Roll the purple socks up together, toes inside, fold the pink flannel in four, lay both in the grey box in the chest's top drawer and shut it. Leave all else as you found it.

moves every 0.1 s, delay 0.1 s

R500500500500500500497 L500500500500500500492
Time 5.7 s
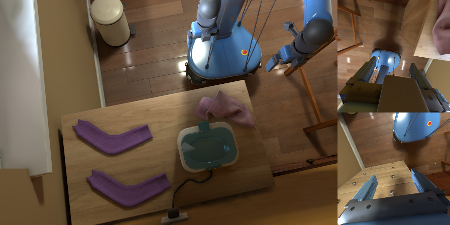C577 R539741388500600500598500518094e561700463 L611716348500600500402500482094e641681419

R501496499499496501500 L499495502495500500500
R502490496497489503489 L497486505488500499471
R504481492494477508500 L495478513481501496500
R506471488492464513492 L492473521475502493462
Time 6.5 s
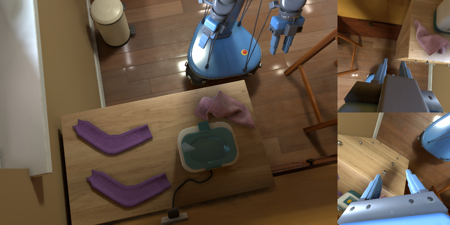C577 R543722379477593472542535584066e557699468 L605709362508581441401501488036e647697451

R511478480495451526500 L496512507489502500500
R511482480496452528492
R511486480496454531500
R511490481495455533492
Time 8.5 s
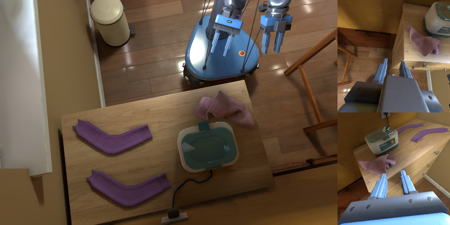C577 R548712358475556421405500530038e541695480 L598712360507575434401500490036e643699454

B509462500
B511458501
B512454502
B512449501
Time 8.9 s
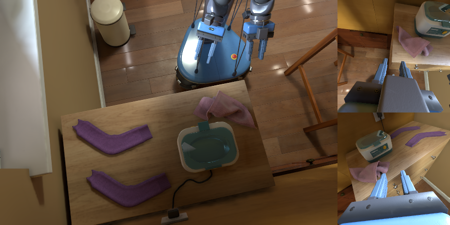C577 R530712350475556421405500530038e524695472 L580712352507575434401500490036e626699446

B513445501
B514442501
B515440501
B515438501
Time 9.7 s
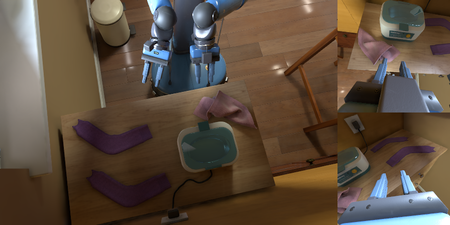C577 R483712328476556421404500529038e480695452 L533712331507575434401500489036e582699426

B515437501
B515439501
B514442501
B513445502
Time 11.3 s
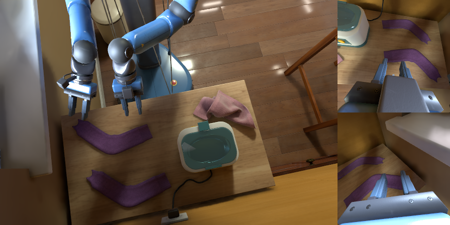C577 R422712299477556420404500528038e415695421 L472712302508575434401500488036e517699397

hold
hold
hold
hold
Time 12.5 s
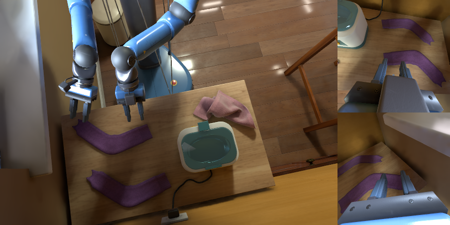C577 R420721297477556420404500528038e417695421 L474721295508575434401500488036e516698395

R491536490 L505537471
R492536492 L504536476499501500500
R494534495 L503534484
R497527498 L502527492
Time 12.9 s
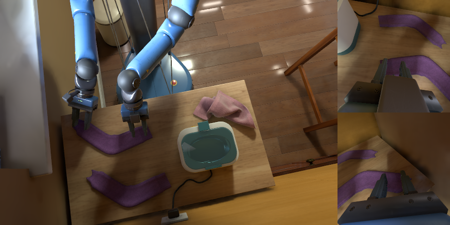C577 R416737293476556420404500528038e420696419 L475737284508574434401500488036e515697390

R499520500 L500520498
R500512501 L500512501
R500506501500500500487 L500506501500500500488
R502502500 L499503501
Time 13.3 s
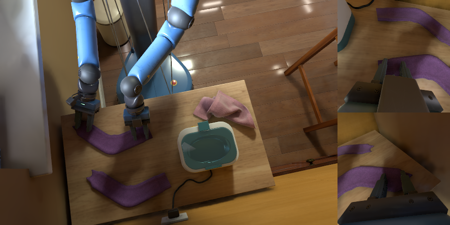C577 R416743293477556420404500528038e420696418 L476743284508574433401500488036e515697390

R503502500500500500490 L498501501500500500490
R504502500 L497501500500500500490
R504502500501500500490 L496501500501500500490
R504502500501500500490 L495501500501500500490
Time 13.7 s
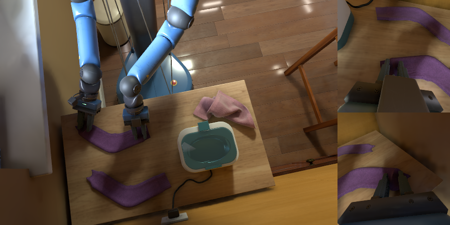C577 R418743293476555420404500528028e419697417 L474743284508574433401500488026e514697389

R505502500501500500490 L495501500500500500490
R505502500 L496501500500500500490
R503502500501500500490 L498501500500500500493
R502502500501500500491 L499501500500500500493
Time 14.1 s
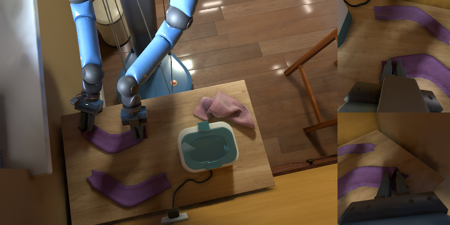C577 R419743293476555420404500528018e418697417 L473743284508574433401500488016e514697389

R501502500501500500491 L499501500501500500492
R500502500501500500495 L500501500501500500492
L500501500500500500495
hold
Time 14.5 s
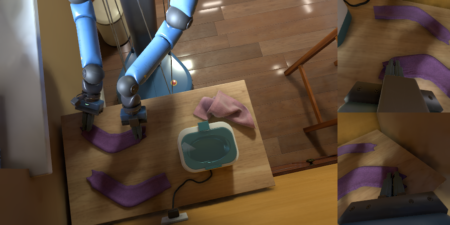C577 R420743292476555420404500528007e418697417 L473743284508574433401500488007e514697389

hold
hold
hold
hold
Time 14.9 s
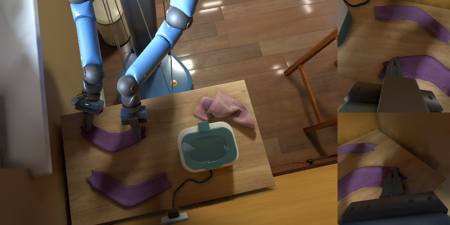C577 R420743292477555420404500528004e418697417 L473743284508574433401500488002e514697389

L500501499
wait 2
R500497499 L500496499
R500490498 L501489498
R501479497 L501479496
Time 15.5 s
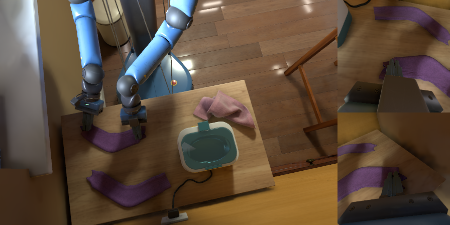C577 R420741292476556420404499528003e418697416 L473741284508574433401500488002e514697389

R502470495 L502470494
R505467488 L505467488
R509470479 L508470480
R513481468500499500500 L512481470500499500500
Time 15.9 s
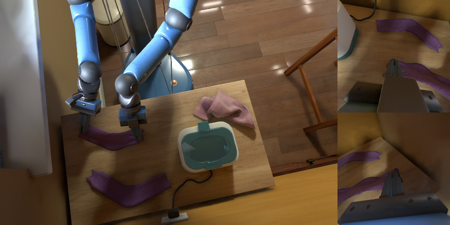C577 R422728287476556420404500528003e419698411 L475728279508574433401500488002e512695385

R515492459 L514492461
R517498456500498500500 L515498458500498500500
R517499456 L516499458
R517500458500499499500 L516500460500499500500
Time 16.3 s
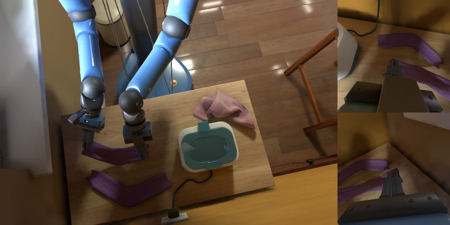C577 R429726268478556420403499526003e423701392 L481726261510574434401500486002e510690372

R516502460500499499500 L515502462500499500500
R514507465500498500500 L513508467
R512514470 L511515471
R510520475 L509520476
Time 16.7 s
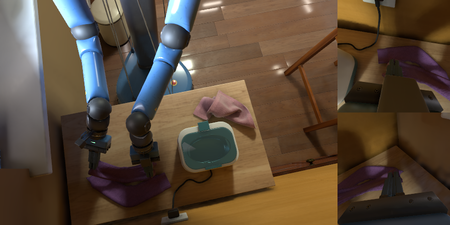C577 R435729252480556420403500524003e427700376 L487730245510574434401500485002e509681359

R509522479 L507522480
R507521484 L506521485500499500500
R505518488 L505518488
R504515492 L503515491
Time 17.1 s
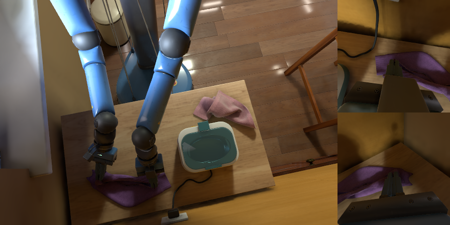C577 R438739244480556420403500524003e429698368 L490739238511574434401500484002e508673349

R503511494 L502512495
R502508496 L501508497499501501500
R500504498500500500509 L501504498499501501510
R499502500 L502502500
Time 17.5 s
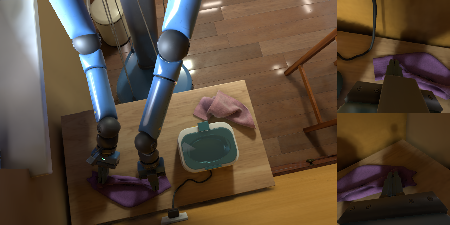C577 R439742242480556420403500524003e430697365 L490743236510574433401499485002e508668345

R497502500500500500522 L503502500500500500522
R495501500 L505502500
R494501500500500500529 L506501499500500500523
R493501500 L506501500
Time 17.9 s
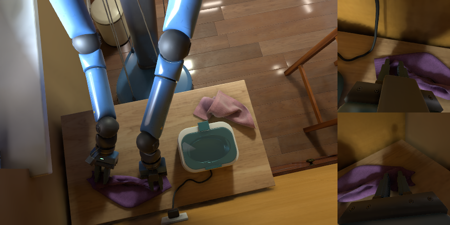C577 R437742242480556419403500524037e430697366 L492743235510574433401499485036e509669345

R493501500 L505501500
R494501500 L504501500
R495500500 L503500500
R497496500 L502496500
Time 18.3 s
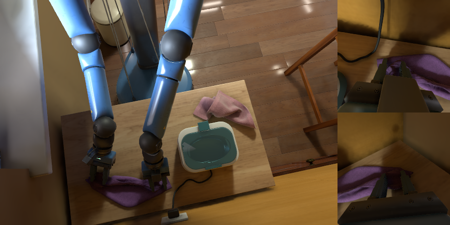C577 R435742242480556419403500524038e429697366 L494743235509574433401499485036e510670346

R499490501 L501490500
R500481503 L500480500
R501473509499499500505 L500474501500500500503
R500477523498498500500 L499478502
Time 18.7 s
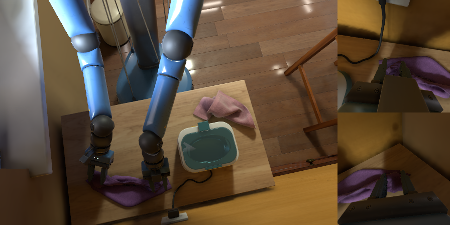C577 R435735243480555419403500524038e428698369 L494736235509574433401499485036e511674350

R500486537497497500510 L499488504499500500507
R500492543497497501500 L498493504498500499500
R500493544497497501514 L498496504498500499503
R500494544497496501500 L498497503
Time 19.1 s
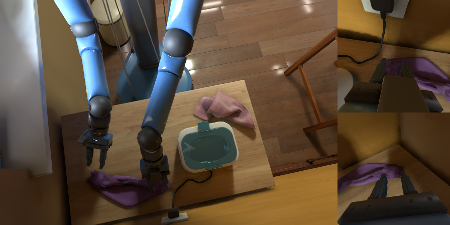C577 R435730261484552416402500519038e424701388 L494732237510572432401499485046e511677353

R500495544496496500518 L499497503499500500503
R500494543496496500500 L499497503
R500494544497496501505 L499497503499499499503
R500494544497497501500 L498496504498499499500
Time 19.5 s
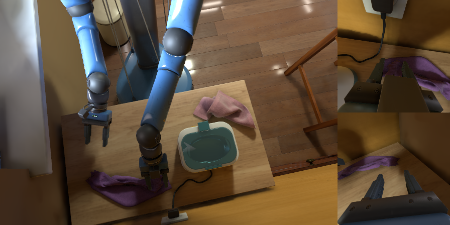C577 R435727281489548413401500513061e418699409 L493731238511571431401500484052e511679354

R499495543497497500504 L498496504498500500503
R500495541497496500500 L499497503
R500495537497497501500 L499497503499500500500
R500496527498498501500
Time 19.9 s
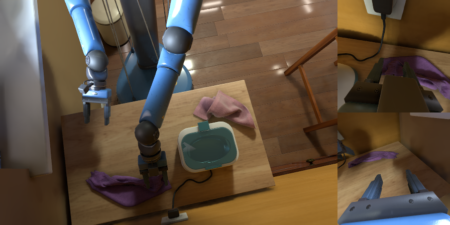C577 R435725299493544410400500508065e409692425 L492729240511570429401500484055e511681357

R500498516498498500500 L500499501
R500499507
hold
hold
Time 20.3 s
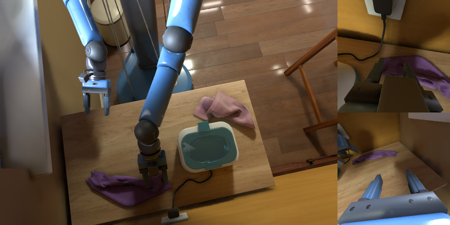C577 R435724304494542409400500506065e406690429 L492729240511570429401500484055e511681357

R501501493501501500500 L500500500
R501502486501502500494
R501503474502503500500
R502504463503503500489
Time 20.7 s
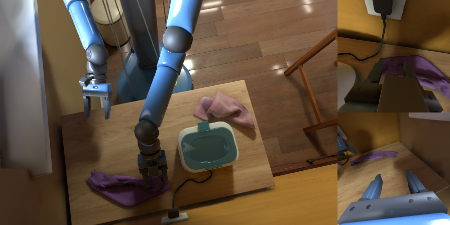C577 R435725297492543410400500509065e410693423 L492729240511570429401500484055e511681357

R503505456504504499500
R503506453504504499494
R503506452504504499500
R502505453504504500494
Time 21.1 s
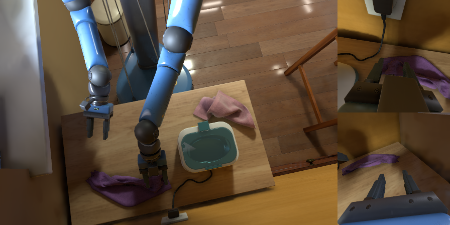C577 R436728277487549414401501515048e419700404 L492729240511570429401500484055e511681357

R502504453504504500500
R502504454504505499495
R503505456504504499500
R503505460503503499500
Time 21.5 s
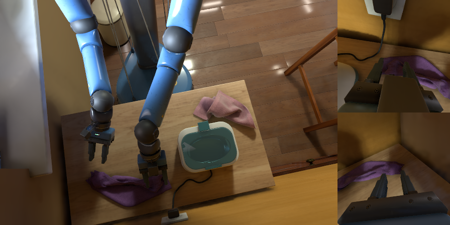C577 R437730256482554418402500521037e426700381 L492729240511570429401500484055e511681357

R502503471502503500500
R501501483502502500500
R501500493
hold
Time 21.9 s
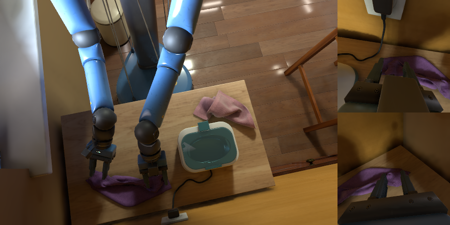C577 R438731246480556420403500524037e429699371 L492729240511570429401500484055e511681357

hold
R500499501
R500500500
R499504497
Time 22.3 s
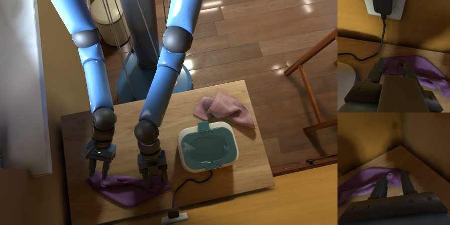C577 R438731247480556420403500524037e429699371 L492729240511570429401500484055e511681357

R498508494
R497515492
R497521492
R498519494
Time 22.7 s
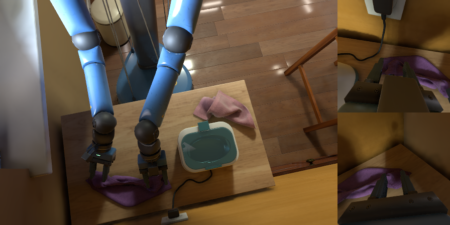C577 R437738243480556420403500524037e429698368 L492729240511570429401500484055e511681357

R499513498
R500508501
R500505501
hold
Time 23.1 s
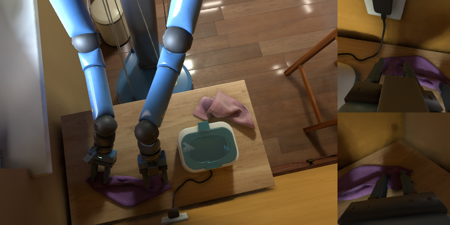C577 R436742243480556420403500524037e429698367 L492729240511570429401500484055e511681357

hold
R500500500500500500490
R500500500500500500490
R501500500500500500490
hold
R500500501500500500492
